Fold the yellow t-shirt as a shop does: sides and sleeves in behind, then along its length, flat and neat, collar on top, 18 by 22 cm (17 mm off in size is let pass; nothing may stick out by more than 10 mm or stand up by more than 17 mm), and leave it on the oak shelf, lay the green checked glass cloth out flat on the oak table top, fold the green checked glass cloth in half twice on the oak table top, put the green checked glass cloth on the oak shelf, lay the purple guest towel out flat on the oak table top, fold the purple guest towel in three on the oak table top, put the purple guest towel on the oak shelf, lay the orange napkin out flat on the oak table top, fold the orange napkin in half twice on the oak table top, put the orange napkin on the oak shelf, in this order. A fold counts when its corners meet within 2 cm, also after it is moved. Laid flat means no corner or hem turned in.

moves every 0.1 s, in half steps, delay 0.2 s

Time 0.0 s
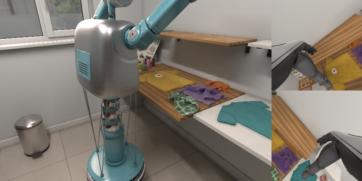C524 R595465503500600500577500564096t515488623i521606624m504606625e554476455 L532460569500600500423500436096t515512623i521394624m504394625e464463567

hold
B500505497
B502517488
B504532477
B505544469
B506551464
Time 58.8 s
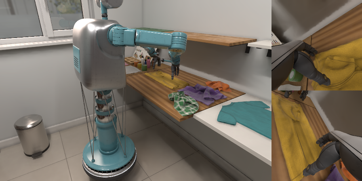C524 R571614573500600500544501590090t515494625i521600625m504599625e552536485 L543614638500600500443500418089t515506625i521401626m504401626e469538651

R497504529500474500500 L501510503500480500500e515504486
R497506529500474500500 L502510501500480500500
R497506529501474498500 L502508501500480500500
R495506529503476499500 L500510500500482500500
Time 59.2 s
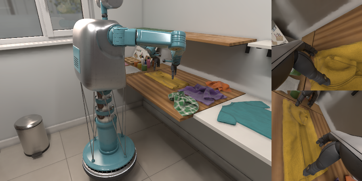C524 R571616579500600499526501597090t515494625i521600625m504599625e553535491 L543616639500600500455500410089t515506625i521401626m504401626e471540648

R497510526500478500500 L497512501500486500500
R498516524500484500500 L500516500500490500500
R497522521500492500500 L502520501500494500500
R498526520 L500522500
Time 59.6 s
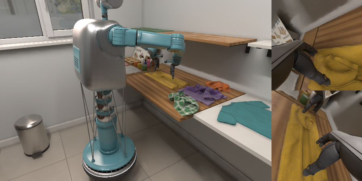C524 R570618585500600500509500600090t515494625i521600625m504599625e552539497 L543618639500600500467500406089t515506625i521401626m504401626e473543645

R499526518 L500522500
R500524516 L500520500
R499520513e494510519 L500518500
R500514507e497504514 L500512500
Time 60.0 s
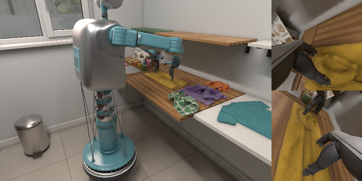C524 R570623589500600500507500600090t515494625i521600625m504599625e551544502 L543623639500600500469500405089t515506625i521401626m504401626e474545643

R500508504 L500506500
L500504500
R500502500
hold
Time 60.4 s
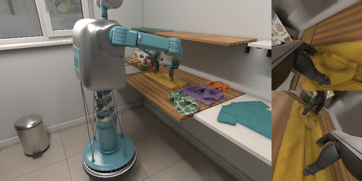C524 R569626591500600500507500600090t515494625i521600625m504599625e550546505 L543625639500600500468500405089t515506625i521401626m504401626e474547643

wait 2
R502502501 L500502500
R500508500 L500506500
R500512500 L500512500
R500514500 L500516500
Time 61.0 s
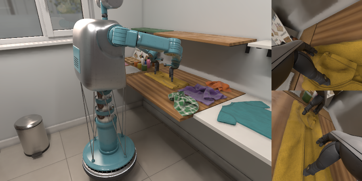C524 R570626591500600500507500600090t515494625i521600625m504599625e550546506 L543626639500600500468500405089t515506625i521401626m504401626e474547642

R500516500 L500518500
R500518500 L500518500
R500516500 L500516500
R499514502 L500514500
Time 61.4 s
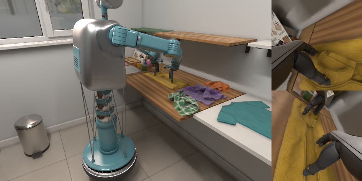C524 R570629590500600500507500600090t515494625i521600625m504599625e549548506 L543629639500600500468500405089t515506625i521401626m504401626e474549641

R500514500 L500512500
R500510500 L500510500
hold
hold
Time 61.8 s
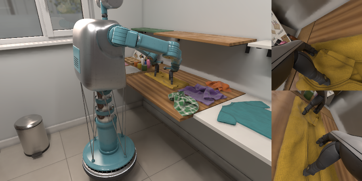C524 R570632591500600500508500600090t515494624i521599625m504599625e548551507 L543632639500600500468500405090t515506624i521401626m504401626e475551640

L500506500t501500500
Rt500501500 Li500500499
hold
R498506499
R497506498497502501500 L500506500500502500500m501499500
R490506497497506501500t500502500 L502506501500506500500
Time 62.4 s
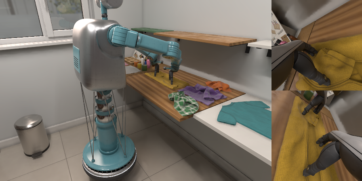C524 R570632591500600500508500600091t515494624i521599625m504599625e548551507 L544632639500600500469500405090t515506624i521401625m504401625e475551640

R485506494500508500500 L501504503500510500500
R479506493500512500500t501501500 L501504505500512500500t501499500i500500501e498492508
R477504492497514501500i500499500e507466504 L501504505500514500500m500499499
R475506491497514501500m501499500e505474503 L501504505500514500500
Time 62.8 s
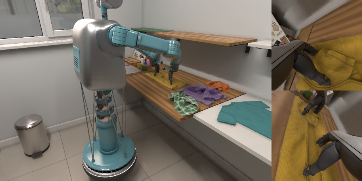C524 R568632590501600501511499599090t514495624i521600625m504600625e549549506 L544632639500600500465500406091t515507624i521400625m504401625e474551641

R475506491499514502500e504488493 L501504505500514500500i500501500
R474506490498514503500 L502504504500516500500t499498500
R474506492499514502500t502500501m501498501 L504502505500516500500m500499501
R474506492499514502500 L504502505502514501500
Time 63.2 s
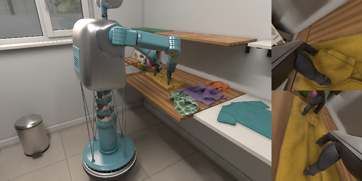C524 R564632589501600500521499598089t514495624i521599625m504600625e550544506 L544632640500600500456500410091t516507624i521401626m504400624e473549643

R475504491499514502500 L503504502502514501500t499498501m500500501
R478506490497512501500t502500500m500498500 L503504502500514500500t499498501
R483506493498512499500t501499500i500499500m500499500 L503504502500512500500
R486506497500508500500t500503501i500496501 L502504501500508500500
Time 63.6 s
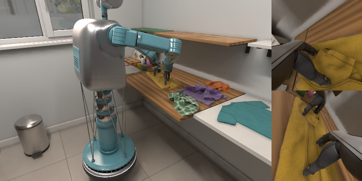C524 R559632588500600500531500595090t515495625i521599625m505600626e550547502 L545632640500600500446500416090t516506624i521401625m504400625e472549644

R490506497499504502500t500508501i500494501m500497500
R498506496499502502500t500510501i500494501 L499504502500502500500
Rt501511502i500494501m500496501 Lt498498501
R499506497t501506500i500496500m500497500
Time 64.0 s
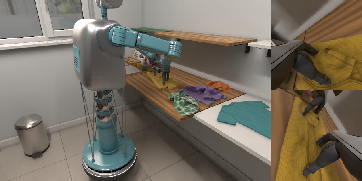C524 R556632587500600500537500593086t514496625i521596626m504599625e550550500 L546632640500600500442500419090t516506625i521401625m504400625e471549645

Rt501502500i500499500m500498500 Lt498498500
Rt501499500i500502500m500499500 Lt499500500i500501500
Rt500498499i500502499 Lt500495501i500504501m500502500
Rt500498499 Lt500489502i500508501m500504500
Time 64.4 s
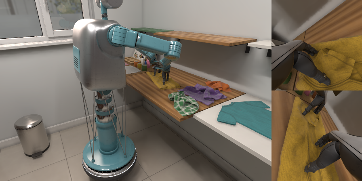C524 R556632587500600500537500593076t515502626i521591626m504597625e550550500 L546632641500600500441500419089t515505625i521401625m504401625e471549645

Rt500497499i500502499 Lt500489502i500508501m500504500
Ri500501500
Rm500499500 Lt500496500i500501500
Lt500499500i500499500
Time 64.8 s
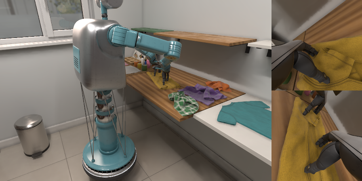C524 R556632587500600500537500593079t515500625i521593626m504597625e550550500 L546632640500600500441500419080t515501626i521407626m504403625e471548645

Lt500501500i500498500m500499500
Lt500501500i500498500
Lt500501499i500498499
Lt500502499i500498499
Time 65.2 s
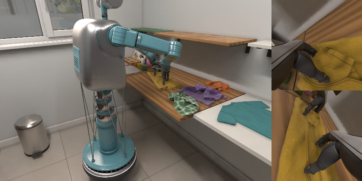C524 R556632587500600500537500593080t514499625i521593626m504597625e550550500 L546632641500600500441500419079t515501626i521408626m504404625e471548645

Lt500502499
hold
hold
hold
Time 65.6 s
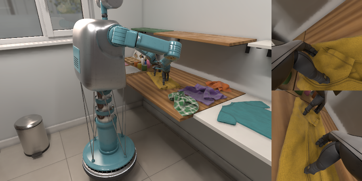C524 R556632587500600500537500593080t514499625i521593626m504597625e550550500 L546632641500600500441500419083t515503625i521405626m504404625e471549645

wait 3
R497506498500502500500 L500504500500502500500
R495506497498504499500 L500504500500504500500
R489506496497508501500 L503504499500508500500
R481506494499512502500t501499500 L504504498500512500500
R477506492500514500500 L505504496500514500500t500501500
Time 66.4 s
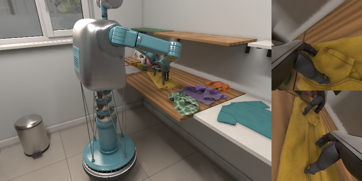C524 R555632587501600500539500592081t514499625i521593626m504597625e549550499 L546632641500600500440500420083t515503625i521405625m504404625e471548646

R475506491500516500500 L505504496500516500500
R474506490499516502500 L506504497500516500500
R474506490499516502500 L507504495500516500500
R474506490499518502500 L507504492500518500500
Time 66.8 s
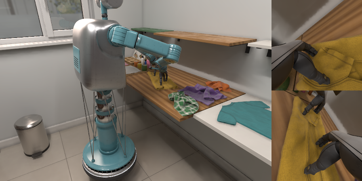C524 R551632585500600500548500588082t514498625i521594626m504597625e548554498 L547632640500600500432500427084t515504625i521405625m504403625e471548646

R474506492500518500500 L507504492500518500500
R474506492500518500500 L508504491500518500500e503494499
R473506491497518501500 L508504491500518500500
R473506491499518502500 L509504489500518500500
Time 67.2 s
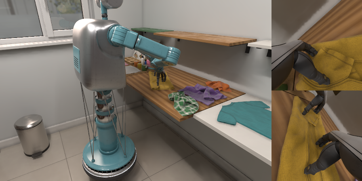C524 R546632584500600500559499581082t514498625i521594626m504597625e547558497 L549632639500600500423500436085t515504625i521405625m504403625e470548647

R474506492500516500500 L509504489500516500500
R475506491500516500500e495512509 L508504486500516500500
R475506491499518502500 L508504486500518500500
R474506492499518502500 L508504486500518500500
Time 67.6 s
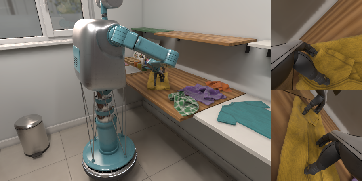C524 R541632582501600500568499573082t514498625i521594626m504597625e545561497 L551632636500600500416500446085t514505625i521405625m504403625e471547647

R476506493499518502500 L509504484500518500500
R474506492499516502500 L509504484500516500500
R474506492500516500500 L507504483500516500500
R476504493498518499500 L508504482500518500500
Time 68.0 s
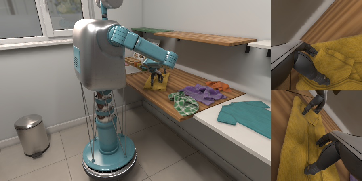C524 R536632581500600500577500564082t514498625i521594626m504597625e544564499 L552632633500600500410500457085t514505625i521405625m504403625e471547646

R476504493499518502500 L508504482500518500500
R478504494500518500500 L508504482498516499500
R478504494500518500500 L507504479498516499500e507494492
R477504496499518502500 L507504479500518500500
